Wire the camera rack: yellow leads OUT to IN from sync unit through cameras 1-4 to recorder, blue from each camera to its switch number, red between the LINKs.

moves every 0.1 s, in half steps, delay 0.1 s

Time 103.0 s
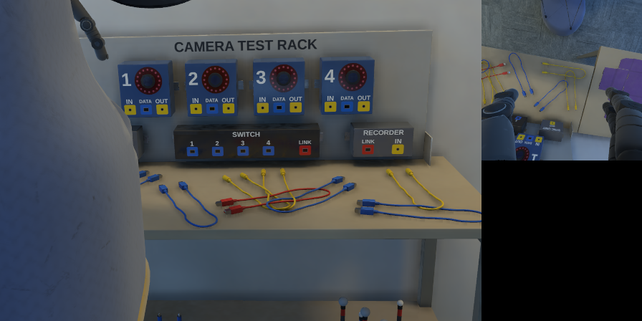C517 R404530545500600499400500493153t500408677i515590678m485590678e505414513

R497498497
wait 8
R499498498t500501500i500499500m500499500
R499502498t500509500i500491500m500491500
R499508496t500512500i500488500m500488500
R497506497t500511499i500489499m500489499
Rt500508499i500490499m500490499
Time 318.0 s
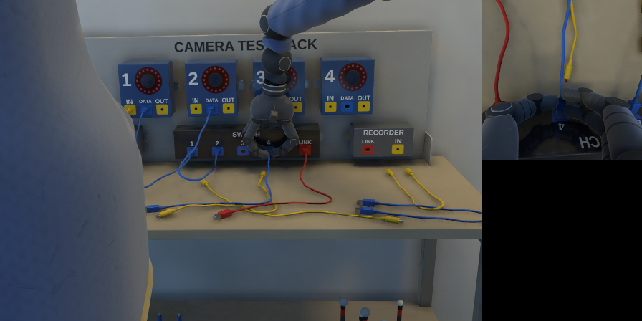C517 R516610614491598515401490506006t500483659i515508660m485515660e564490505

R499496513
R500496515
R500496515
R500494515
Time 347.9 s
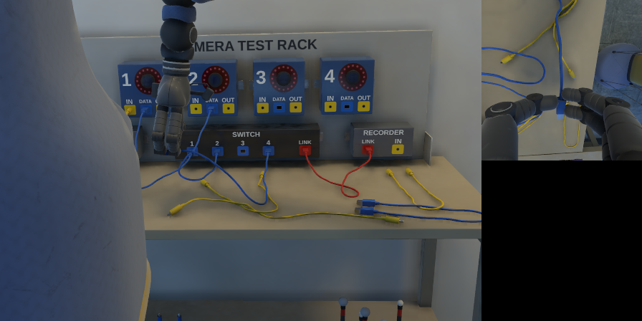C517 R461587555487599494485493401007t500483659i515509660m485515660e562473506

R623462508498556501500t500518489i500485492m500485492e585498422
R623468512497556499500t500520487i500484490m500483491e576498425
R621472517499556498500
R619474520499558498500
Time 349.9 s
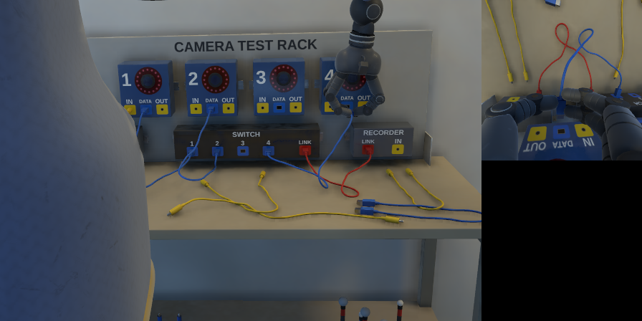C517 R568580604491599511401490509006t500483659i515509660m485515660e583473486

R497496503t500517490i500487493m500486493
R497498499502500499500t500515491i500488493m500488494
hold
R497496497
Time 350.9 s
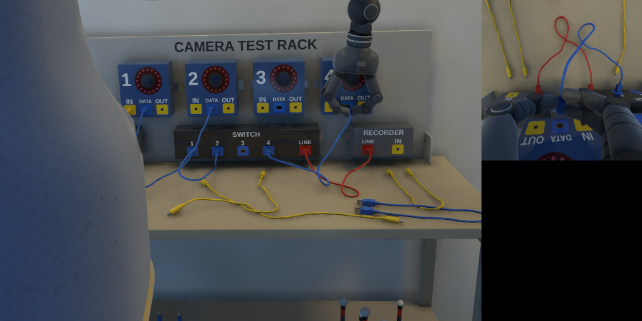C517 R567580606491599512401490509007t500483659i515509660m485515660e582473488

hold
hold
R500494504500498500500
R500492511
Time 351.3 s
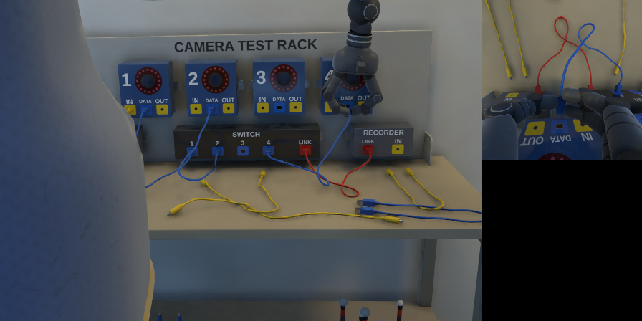C517 R567580606491599512401490509007t500483659i515509660m485515660e582473487

R499490513502498499500
R499492513
R500492511
R498494507
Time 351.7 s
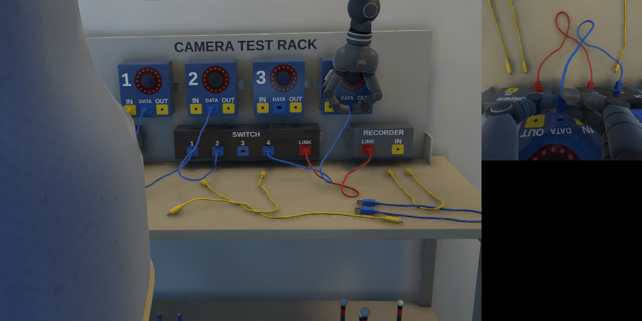C517 R568579609491599513401490507007t500483659i515509660m485515660e580473489

R500496504
R499496503
R497496503
R498494505i500488494
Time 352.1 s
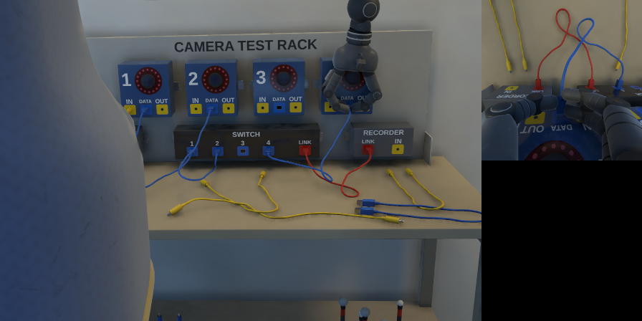C517 R568579611491599513401490507007t500483659i515509660m485515660e579473491

R497494503
Rt500517490i500487493m500486493
Rt500519488i500485491m500484491
Rt500520487i500484490m500483491
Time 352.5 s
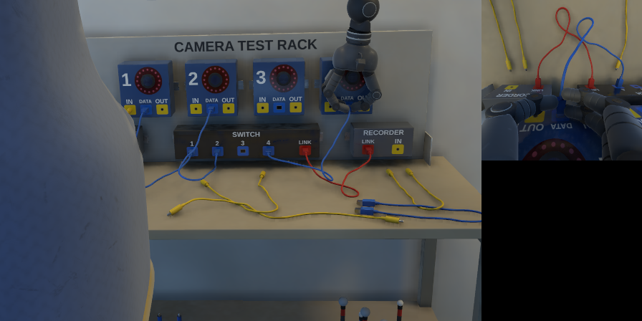C517 R568579611491599513401490507007t500483659i515509660m485515660e578473492

hold
R497496503
R498496505
R497496508
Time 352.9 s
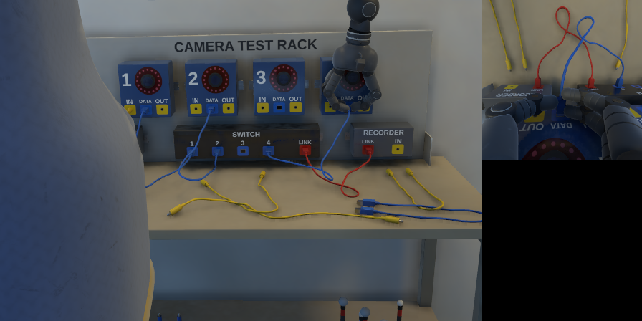C517 R568579612491599513401490507006t500483659i515509660m485515660e578473492

R497494510
R498496511
R498496511
R498496511
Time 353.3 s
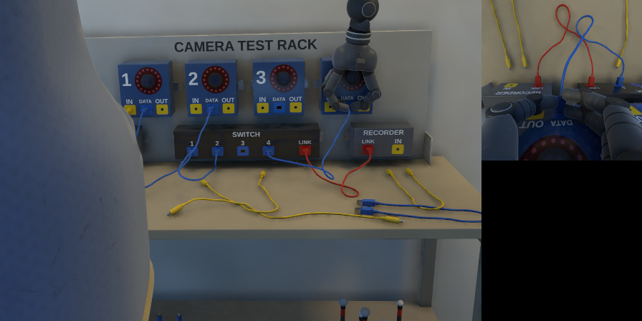C517 R568579613491599513401490507006t500483659i515509660m485514660e576473494

R499496513
hold
hold
R497496503499502498500
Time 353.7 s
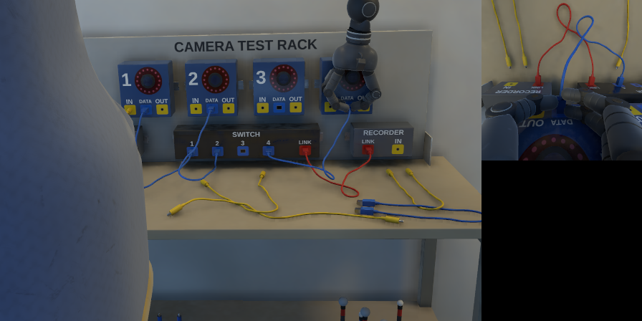C517 R568579613491599513401490506006t500483659i515509660m485515660e576473494

R496496495
R497496493
hold
hold
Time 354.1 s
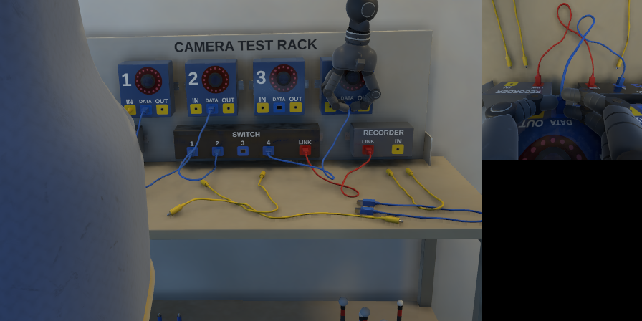C517 R568579613492599513401491506006t500483659i515509660m485514660e577473493

Ri500484491
Rt500514491i500491494m500490494
Rt500502497i500504498m500501498
Rt500493501i500514500m500508500
Rt500491501i500515500m500509500
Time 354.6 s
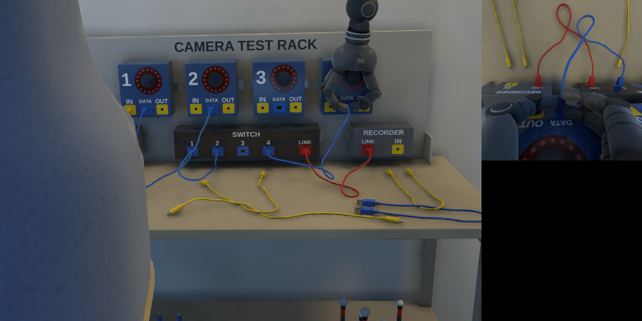C517 R568579613492599513401491507007t500483659i515510660m485515660e577473493

Rt500492501i500512501m500509500
Rt500497499i500505500m500507500
Rt500500499i500501500
Rm500502501
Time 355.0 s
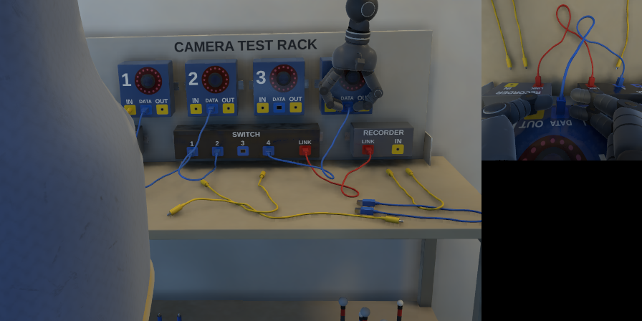C517 R568579613492599513401491507028t500474659i515524660m485525660e577473493

R497496497
hold
Rm500499500
Rm500498500
R499492496t500501500i500498501m500496500
R499474487t500502499i500498500m500498499
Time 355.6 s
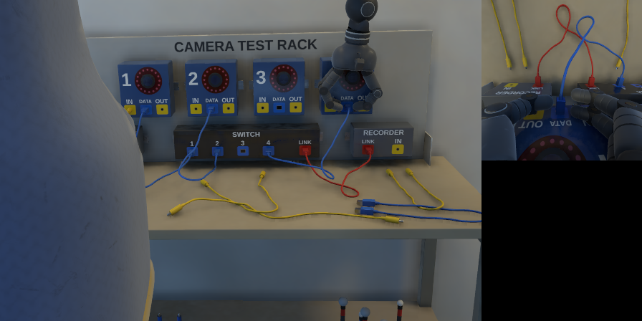C517 R568579613492599513401491507027t500475659i515524660m485525660e577473493

R501454470t500507497i500495498m500495498
R497454432t500510495i500492496m500493496e549482444
R491466394500498500500t500507497i500494498m500494498e570488417
R471480382498486501500t500495503i500503502m500502502e566498416
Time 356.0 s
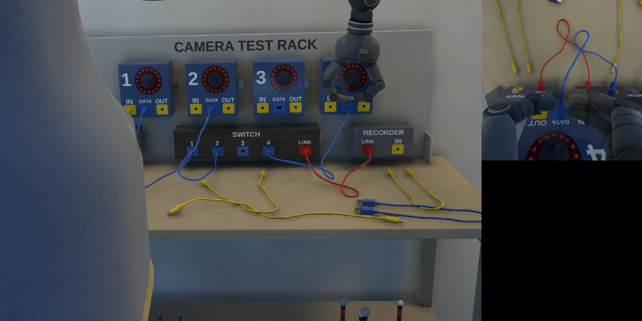C517 R568572603492599513401491507013t500483655i515518657m485519658e583469486

R449492387498472501500m500504503e553506428
R425504402498458501500e533508453
R413510414498448501500e519506471
R402514420497438499500e509504486
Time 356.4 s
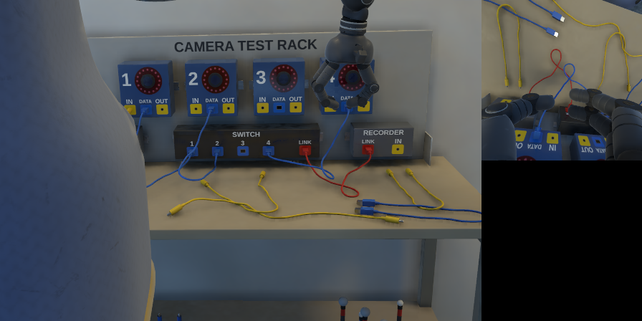C517 R556571581490599512402492484023t500477659i515522660m485522660e596469469

R400516425497434499500e503504497
R397520429498428501500e495504508
R395526434498424501500e489502517
R391532442500422500500
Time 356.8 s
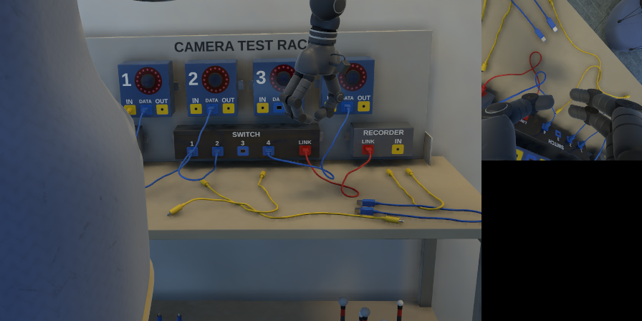C517 R536575565487599506421493439023t500476659i515522660m485522660e598469466

R391536446500422500500
R390538450500420500500
R390540455500420500500e462502556
R390542459500422500500e454500563
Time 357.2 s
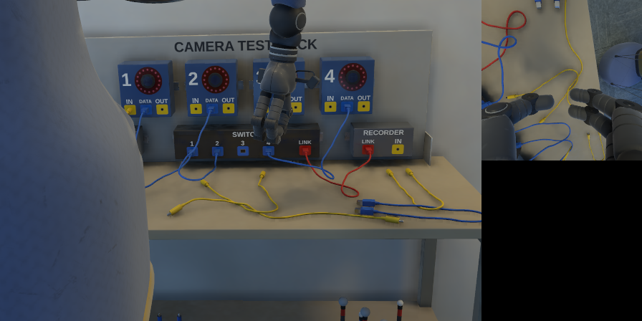C517 R513583554487599499468495405023t500476659i515522660m485522660e593470473

R389542462500424500500e449506567
R387540463501428502500e438510572
R385536470501432502500e432508574
R384532477501436502500e423508577
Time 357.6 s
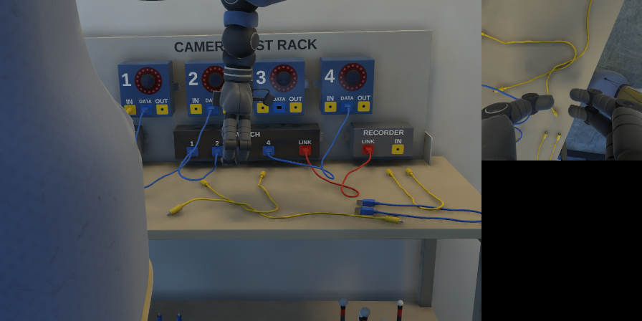C517 R489593546489599493523495403023t500476659i515522660m485522660e581470488

R383528488503442501500e418508575
R391532495503452501500e414512572
R407538498500462500500
R442542501501478502500
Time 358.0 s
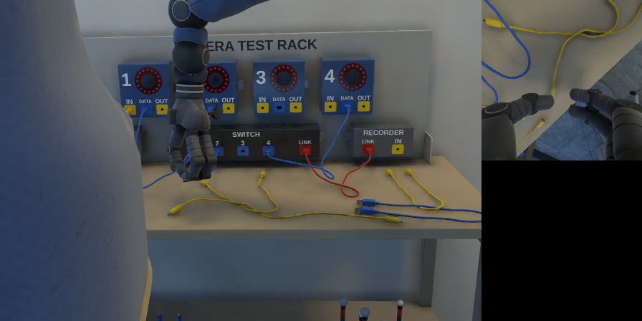C517 R465600544493599490559496419023t500476659i515522660m485522660e562471505

R480546497
R499524498
hold
R499496498
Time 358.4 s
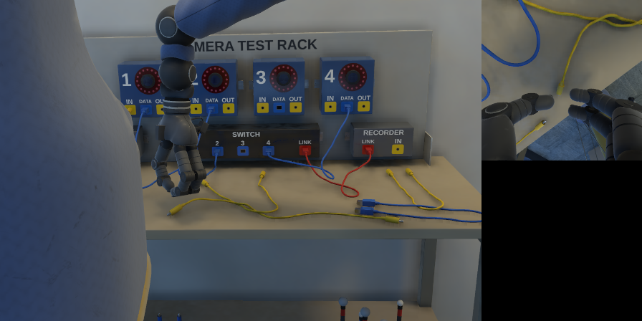C517 R461608544493599489564496424023t500476659i515522660m485522660e555476511

hold
hold
hold
R500498500
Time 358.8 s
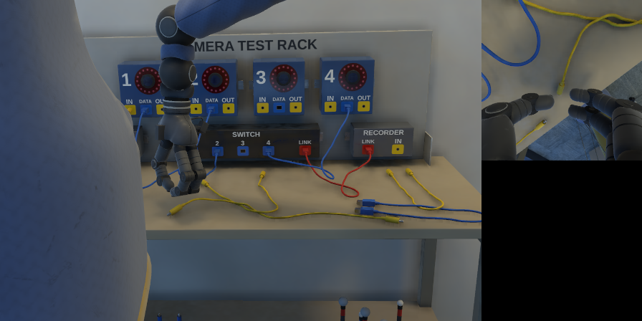C517 R460608544493599490564497423023t500476659i515522660m485522660e555476511

hold
hold
hold
R497500499500502500500
R500504500500504500500
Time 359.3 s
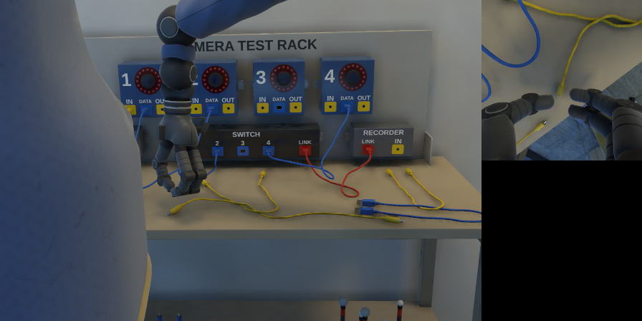C517 R461608544492599490564497423023t500476659i515522660m485522660e556476511

R500506500500506500500
R500506500500506500500
R500508500500506500500
R502508499500506500500
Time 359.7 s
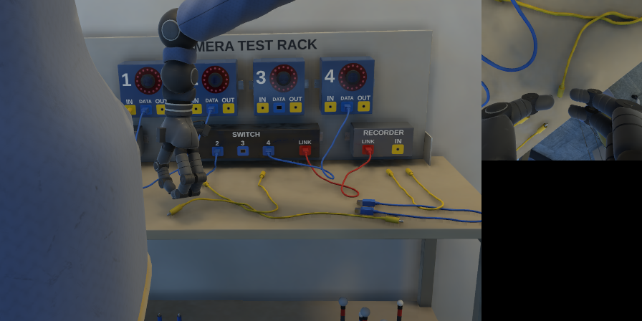C517 R461610545492599490561497421023t500476659i515522660m485522660e556477510

R502508499502506499500
R501508502502506499500
R500508500500506500500
R500506500500506500500
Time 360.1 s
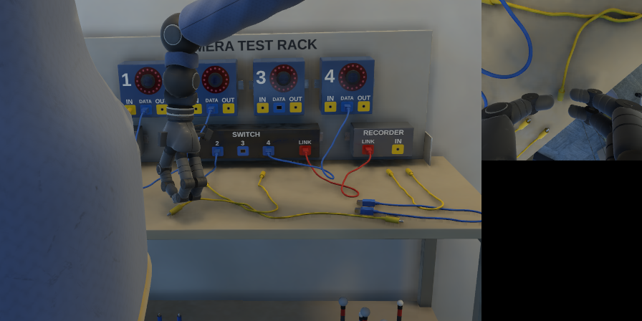C517 R462612545492599490557497418023t500476659i515522660m485522660e556479510

R502506499500506500500
R502506499500506500500
R500508500500506500500
R500508500499506498500
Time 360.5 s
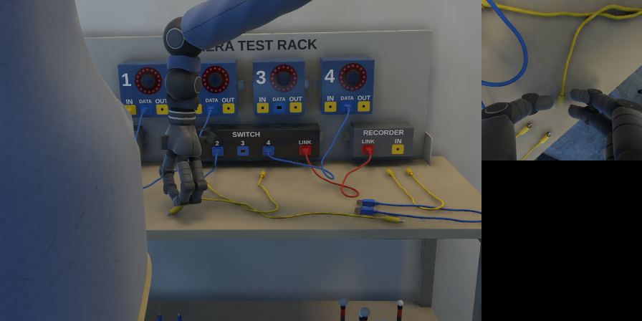C517 R462614546491599490553497415023t500476659i515522660m485522660e557481510

R500508500499506498500
R500508500502506499500
R502508499
R501506497500502500500
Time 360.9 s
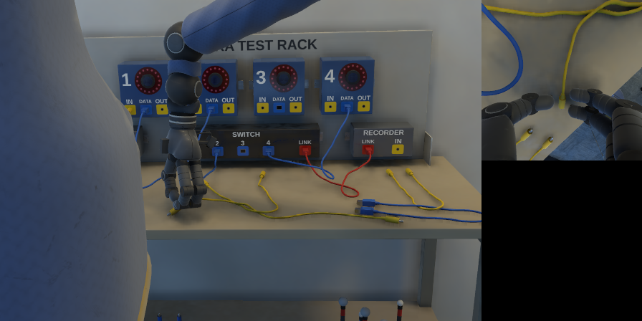C517 R462617546491599491550496413023t500476659i515522660m485522660e557482510

R499506498
R497506499
R497506499
R497508499
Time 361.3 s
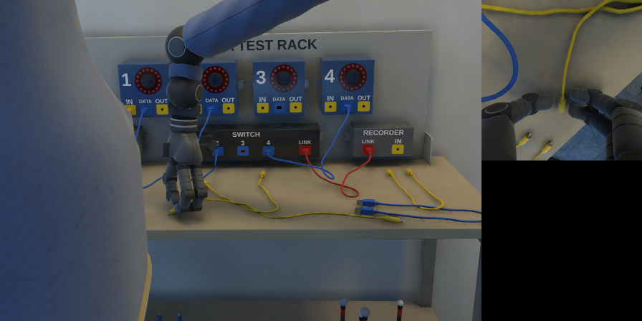C517 R463619546491599490549496413023t500476659i515522660m485522660e557484510

R499508498
R499508496
R499506496
R499498498
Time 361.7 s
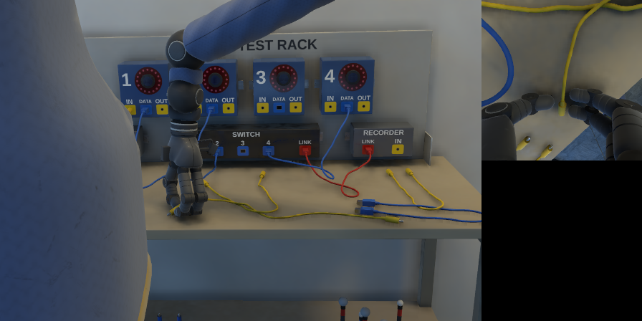C517 R463621546491599491549496413023t500476659i515522659m485522660e556485510

R499496498
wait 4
R497498497t500502500i500500501m500499500
R494496496t500506500i500495501m500495500
R494494496i500495500
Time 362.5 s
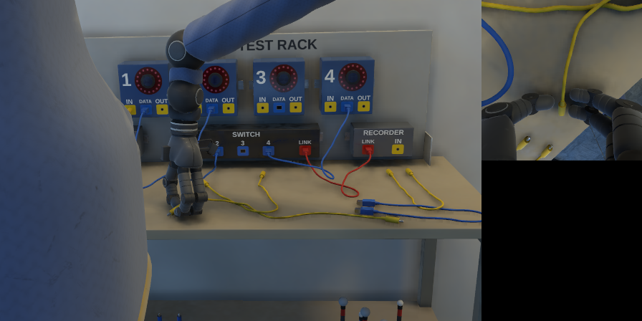C517 R463621546491599491549496413022t500477659i515522660m485522660e556485510

R497494497i500495500m500495500
Rt500503500i500494500m500495500
Rt500503500i500495500m500495500
Rt500503500i500495500m500495500
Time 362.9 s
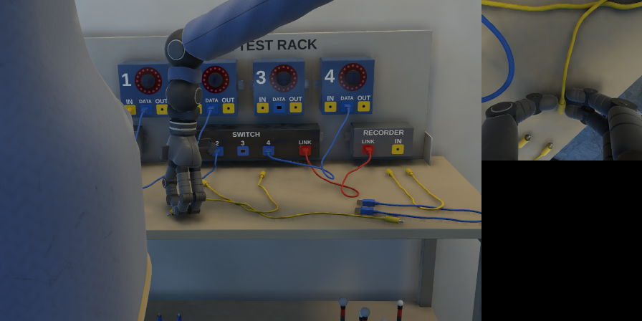C517 R462620546491599491549496413010t500483659i515515660m485515660e556485510

Rt500499500i500495500m500500499
Ri500495500
Ri500494499m500501499
Ri500494499
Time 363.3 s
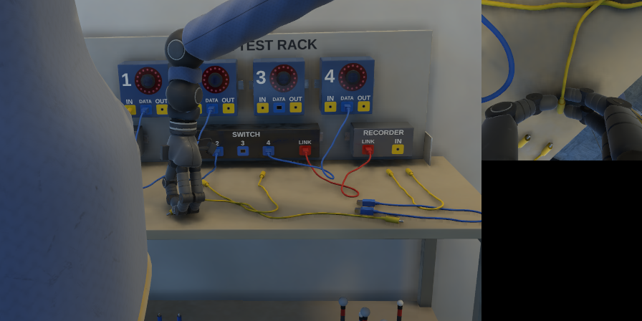C517 R462620546491599491549496413008t500482659i515510661m485515660e556485510

Rt500505498i500497498m500497499
Rt500512493i500493495m500491496
Rt500519489i500488492m500486493
Rt500519488i500486491m500485492
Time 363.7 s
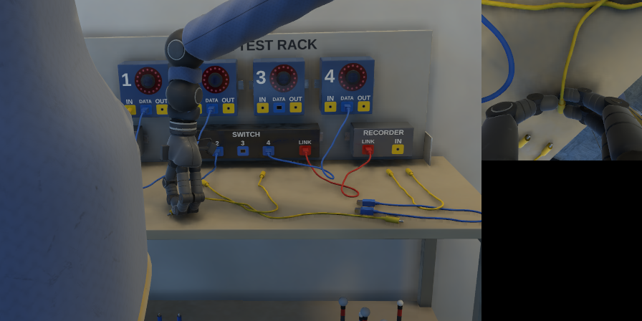C517 R462620546491599491549496413002t500485657i515507659m485513659e556485510

Rt500515492i500488493
Rm500484492
Rt500511494i500496496m500487494
Rt500500499i500507501m500497498
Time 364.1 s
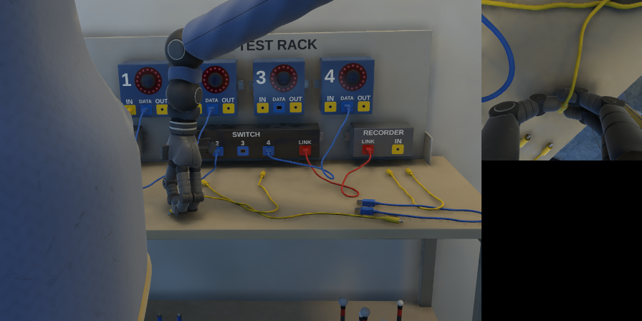C517 R462620546491599491549496413000t500489656i515501657m485514659e556485510

Rt500490502i500516502m500506500
Rt500488503i500517503m500508501
Rt500488503i500518502m500509501
Rt500494501i500510501m500505500
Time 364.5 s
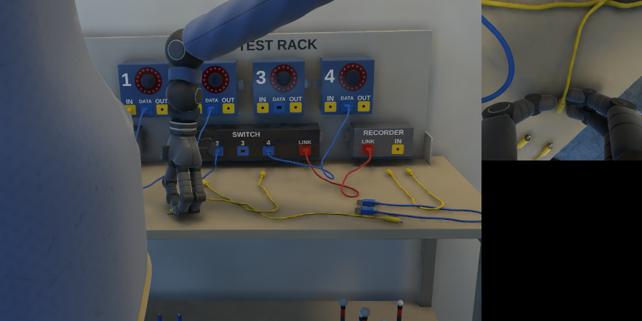C517 R462620546491599491549496413017t500479658i515516659m485520660e556485510

Rt500499500i500504500m500501500
hold
Ri500499500
hold
R497496499504500494500
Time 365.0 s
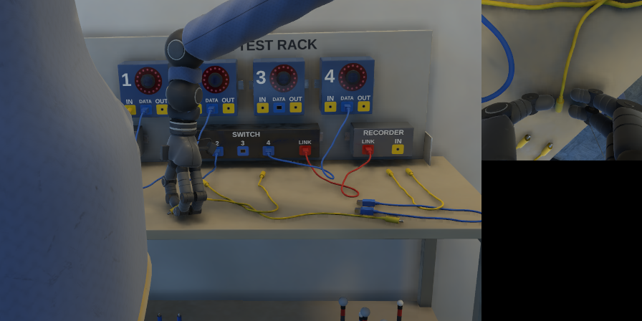C517 R462620546491599491549496413024t500476658i515523660m485522660e556485510

R496492500511500483500
R495490498515500477500
R495492498514500475500
R495492498514498475500
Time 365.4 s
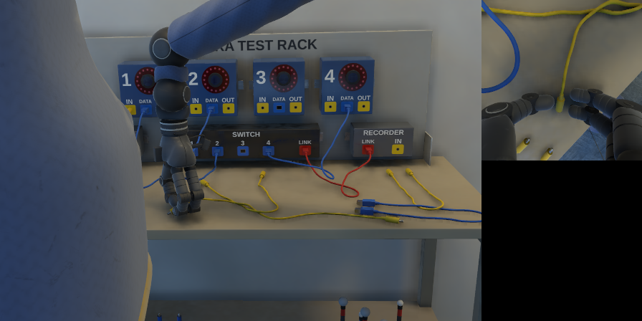C517 R462619546503600498549497413024t500477658i515522660m485522660e551483514

R496492500514498475500
R497494497510500481500
hold
hold
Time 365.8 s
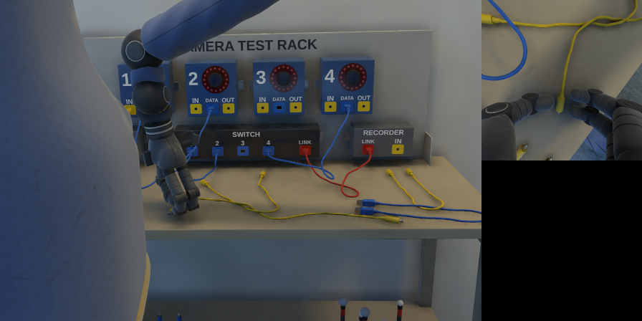C517 R462619546517598506549497413023t500477658i515522660m485522660e540481520

R500498500501502497500t500501500i500499500m500499500
R500498500502506495500t500504500i500495500m500495500
R498496501502508495500t500504500
R498496501502508495500t500504500i500495500m500495500
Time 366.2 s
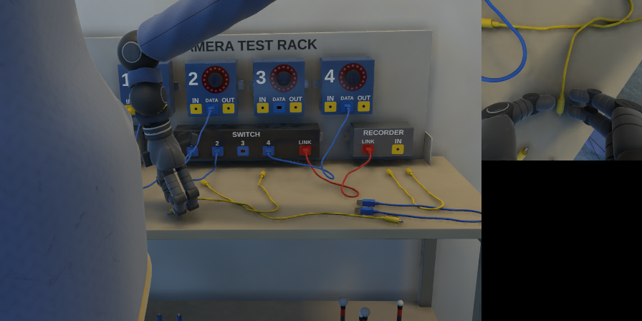C517 R462619546519598506546497411019t500479658i515520660m485520660e538481521

Rt500503500i500495500m500495500
Rt500503500i500495500m500495500
Rt500503500i500495500m500495500
Rt500504500i500495500m500495500
